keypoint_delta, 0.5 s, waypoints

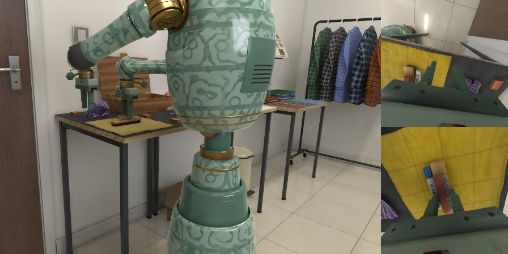R -274 248 1305, 0 100 0, 76 0 -66, 27. L -440 214 1280, 0 100 0, -75 0 66, 40. Base. Camera 1094, 1 22 98, 100 -4 0

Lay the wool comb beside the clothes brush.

R500507502502501494495501500 L500500500 B500500500
